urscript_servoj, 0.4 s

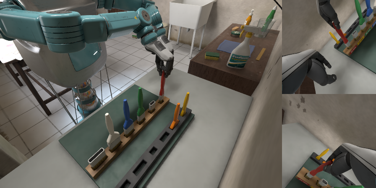R joints 98 7 -98 87 53 -88 100, 554 0 209, 6 -1 -100, 95 -29 6, 2, tips 14 36 124, 16 61 126, 6 45 63. L joints 72 50 -74 115 49 -66 45, 501 166 158, 0 0 -100, -92 38 0, 14, tips 15 -26 124, 15 -68 125, 6 -43 74. Torso joints 328. Base. Camera 714 -502 562, -35 66 -67, 89 45 -3
servoj([1.7190, 0.1184, -1.7159, 1.5191, 0.9164, -1.5400, 1.7535]) # right
rq_move(251) # right
set_thumb([0.014, 0.036, 0.124]) # right
set_index([0.016, 0.061, 0.126]) # right
set_middle([0.006, 0.045, 0.063]) # right
servoj([1.2532, 0.8733, -1.2980, 2.0131, 0.8625, -1.1490, 0.7820]) # left
rq_move(217) # left
set_thumb([0.015, -0.026, 0.124]) # left
set_index([0.015, -0.068, 0.125]) # left
set_middle([0.006, -0.043, 0.074]) # left
set_torso([0.328])
set_base([0.000, 0.000, 0.0000])

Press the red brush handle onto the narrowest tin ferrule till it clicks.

servoj([1.7181, 0.1188, -1.7160, 1.5187, 0.9156, -1.5388, 1.7531]) # right
rq_move(222) # right
set_thumb([0.015, 0.027, 0.124]) # right
set_index([0.016, 0.068, 0.125]) # right
set_middle([0.006, 0.046, 0.066]) # right
set_middle([0.006, -0.044, 0.074]) # left
